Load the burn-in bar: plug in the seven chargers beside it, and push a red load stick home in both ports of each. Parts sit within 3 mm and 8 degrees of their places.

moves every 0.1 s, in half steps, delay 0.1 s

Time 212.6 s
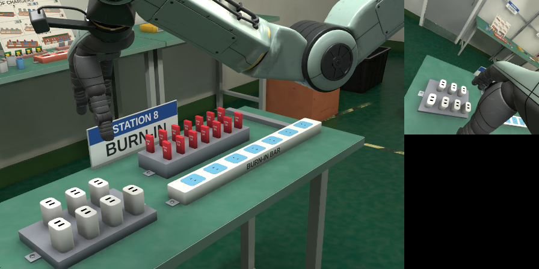C522 R455565434500600500457500590115t519487648i527625649m505626650r484626645e543544440

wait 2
Ri501500500m501500500r500488501
Ri502500500m502500500r500451492
Ri503500500m502500500r502431465
Rm502500500r503443438
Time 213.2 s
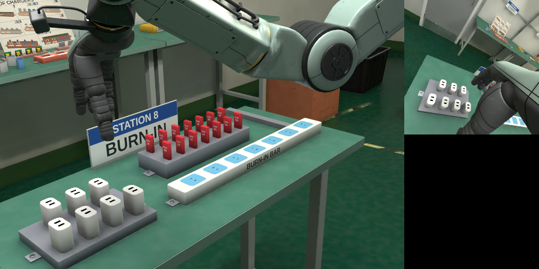C522 R455565434500600500457500590115t519487648i530625649m507626650r484561622e543544440

Rr504475446
Rr501495472
Rr500500492
Ri500499500
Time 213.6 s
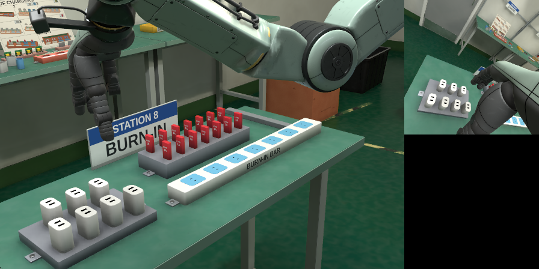C522 R455565434500600500457500590115t519487647i530625649m508626650r487549580e543544440

R496508501500496500500t500504501i500494501m500496500
R488520501500492500500t500507501i500491501m500493500
R482532503500478500500t500509501i500489500m500490500
R478538504500460500500t500510500i500490500m500490500
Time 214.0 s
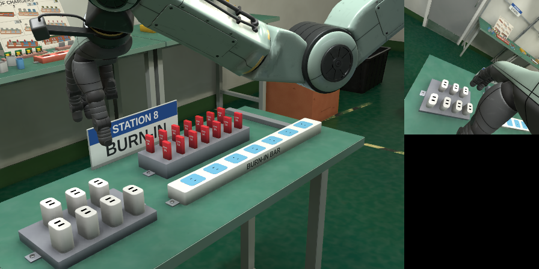C522 R452570435501600500446500584100t520496649i530613650m508617650r487549580e544546441

R478538504500450500500t500510500i500490500m500489500
R480534504499448502500t500510500i500490500m500489500
R482534503499448502500t500510500i500490500m500489500
R482536503498448501500t500511500i500490500m500490500
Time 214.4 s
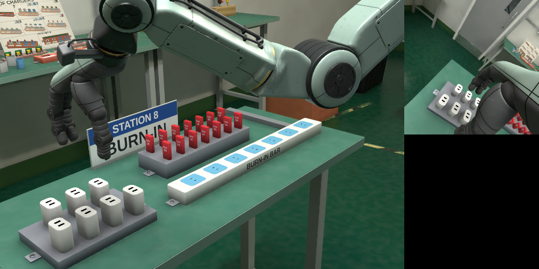C522 R448578435501600500421500561076t520507649i530601650m508604650r487549580e548555448

R480534504498448501500t500511500i500489500m500490500
R480534504499446502500t500510500i500489500m500490500
R480534504499446502500t500510500i500489500m500489500
R480534504499448502500t500509500i500495500m500490500
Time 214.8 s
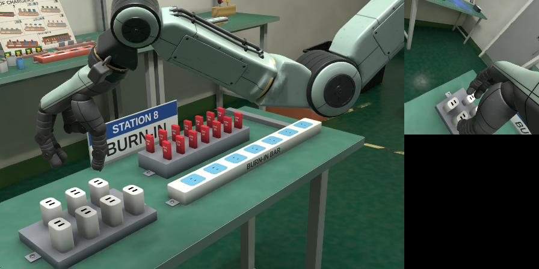C522 R444585436501600500403500524050t520520649i530587650m508591650r487549580e550560455

R480534504498448501500t500508500i500497500m500495500
R480534504498446501500t500503500m500497500
R480534504499446502500t500499500m500499500
R480534504499448502500t500504499i500496499m500496499r500500499
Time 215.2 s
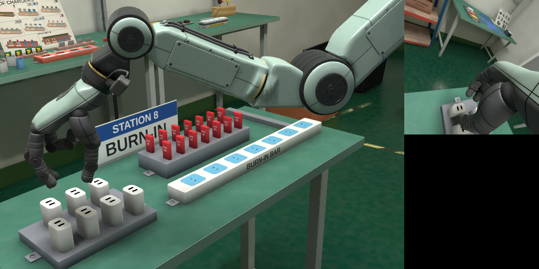C522 R439593436500600501401500484039t520526649i530584650m508585650r487549580e549560461

R480532504498448501500t500502500i501500500m500499500r500499500
R480534504498448501500t500504500i500499500m500499500r500500499
R482532503498452501500t499500500i500502500m500501500r500500501
R484530503498456501500t500499500i500501500m500501500
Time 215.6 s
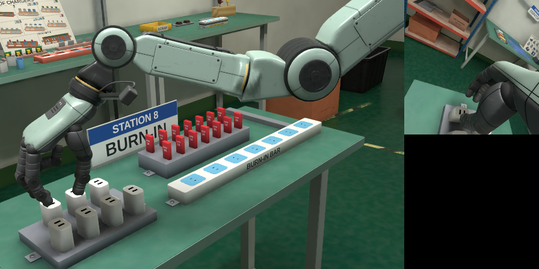C522 R435602437500600500417501445035t519529649i531584650m508583650r487548580e543554467

R486528502498462501500t500499500
R488528503500470500500
R490524501501480502500
R492518500499490502500r500500499
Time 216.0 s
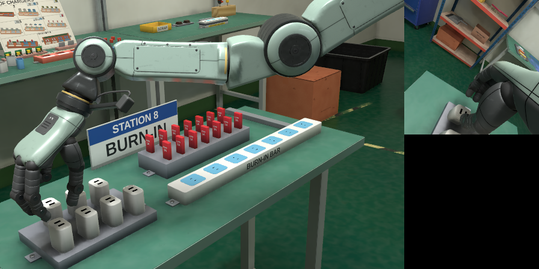C522 R432607437500600501429501430036t519528649i531584650m508584650r487548580e536544469

R498512501498496501500
R501504502
hold
hold
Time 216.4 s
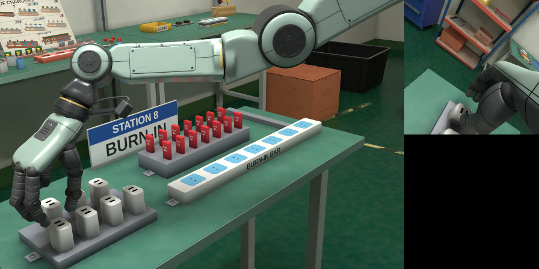C522 R432609438500600500430500428036t519528649i531584650m508584650r487548579e535542469

hold
R501514504
R500528508
R500534506
R501532502
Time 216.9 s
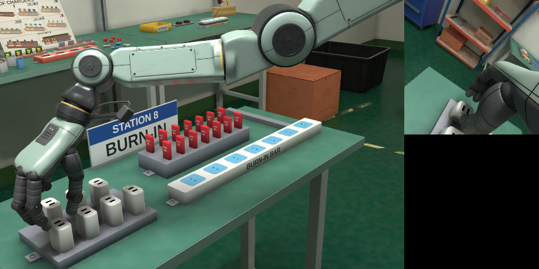C522 R432613439500600500430500428036t519528649i531584650m508584650r487548579e533540470

R502526499
R500516500
R500506500
hold
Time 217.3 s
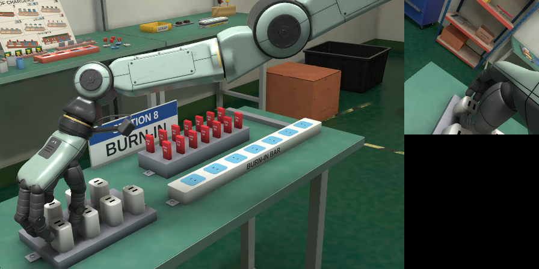C522 R432618439500600500430500428036t519528649i531584650m508584650r487548579e532537470

hold
hold
Rt500503500i500497500m500497500
Rt500505500i500495500m500495500
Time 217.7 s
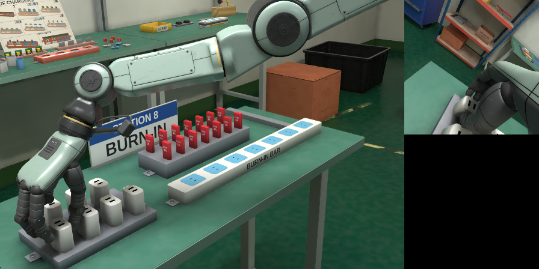C522 R432618439500600500430500428035t520529649i531583650m508583650r487548579e532537470

Ri500495500
Rt500504500i500495500m500495500
Rt500499500i500495500m500499500
Rt501509498i499496499m500496499r500500499
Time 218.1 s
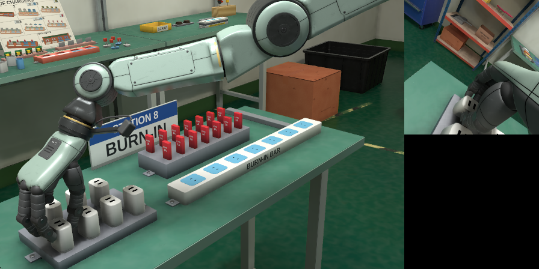C522 R432618439500600500430500428028t520532649i531578650m508579650r487548579e532537470

Rt502522493i499492497m500492496r500500497
Rt503533489i498487495m499487494r500500496
R500492500t503530489i498486495
R500476500t503529490i498485495m499486494r500500497
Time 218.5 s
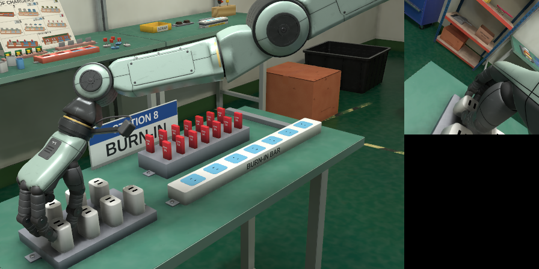C522 R432617439500600500430500428024t520535648i530578650m508578649r487548576e532538470

R502454499r500500497
R502430499r500500497
R502418501m500486495r500501497
R512428511500504500500r500501497
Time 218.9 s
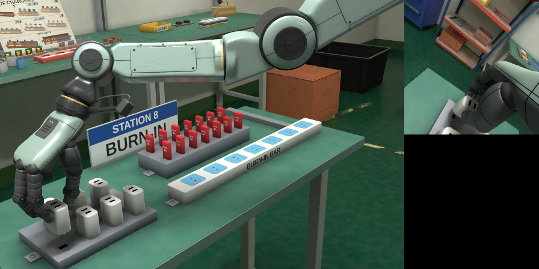C522 R432601439499600500430499429024t520535648i531578650m508578649r487549571e536544470

R524448524502508499500
R535470536499512498500r500501497
R544486545499516498500
R550498550499516498500
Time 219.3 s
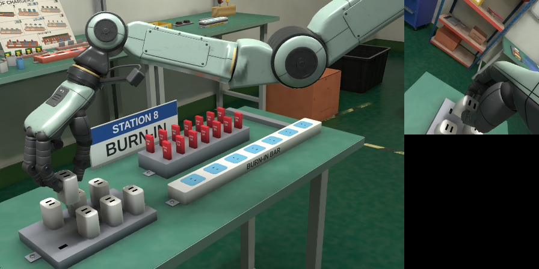C522 R441595447499600500423499436024t520535648i531578650m508578649r487550568e544556473

R556502557499518498500r499502499
R565504565499522498500
R571506573501524498500
R580506583501526498500
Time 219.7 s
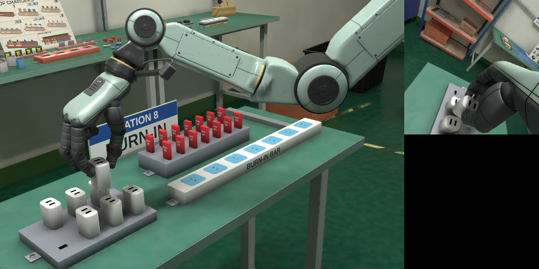C522 R453596460499600500415499448024t520535648i531578650m508578649r486552567e557569478

R589506591499530498500
R592506596499530498500
R594506595501530498500
R594506593501530498500
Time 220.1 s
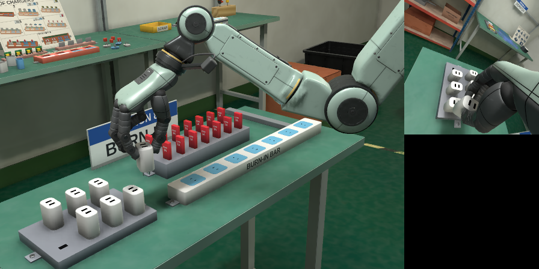C522 R476597482499600500404499471024t520535648i531578650m508578649r486552567e575582483

R591506592501530498500
R592506594501532498500
R592508596501532498500
R592506596501530498500
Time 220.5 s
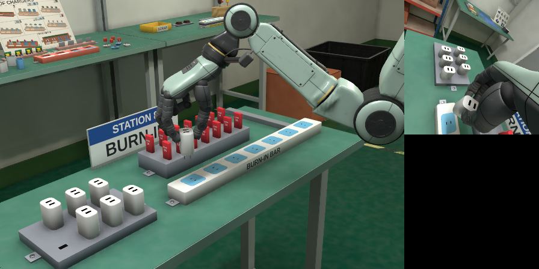C522 R496598503499600500400499494024t520535648i531578650m508578649r486552567e592589486

R592506594501530498500
R592506594499532498500
R592506594499532498500
R592506596501530498500
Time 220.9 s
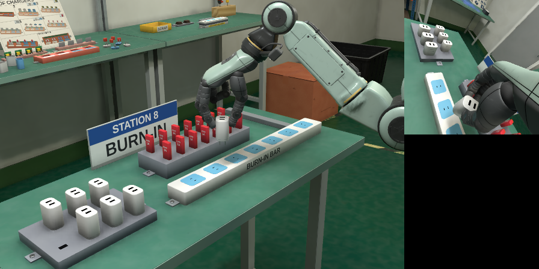C522 R516598523499600499402499518024t520535648i531578650m508578649r486552567e605592486

R592508596501530496500
R592508594501532496500
R592506594501532498500
R592506596501532498500
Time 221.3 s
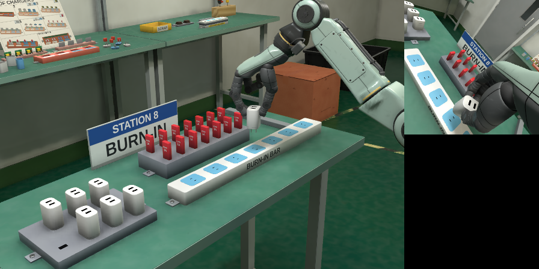C522 R534599541499600499407500538024t520535648i531578650m508578649r486552567e614593486

R592506596501530498500
R589506593501530498500
R586506588501530498500
R577506580501526498500
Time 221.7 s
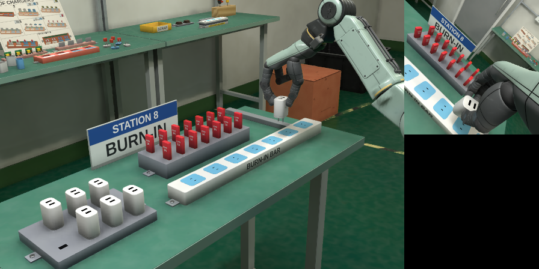C522 R556600563499600499420500560024t520535648i531578650m508578649r486552567e617593488

R569506574501522498500
R560510562502518499500
R548516551502514499500
R533524536501508498500
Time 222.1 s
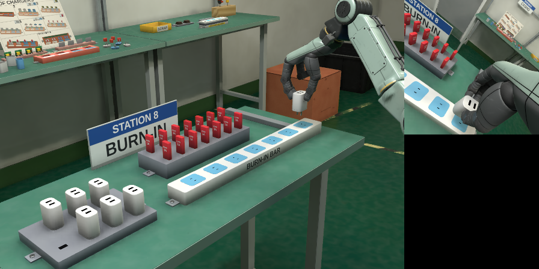C522 R567602574499600499427500569024t520535648i531578650m508578649r486552567e618593490

R521528523
R509524510
R502516501
R500506500
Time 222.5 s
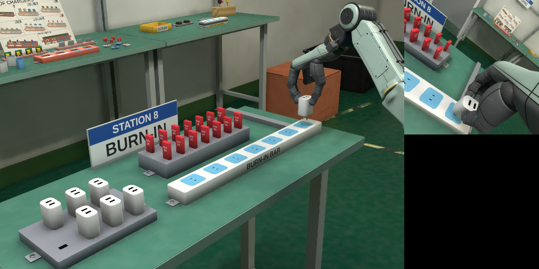C522 R570608577500600499428500569024t520535648i531578650m508578649r486552567e619593490

R500502500
hold
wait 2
R498502501502500501500
R496506501
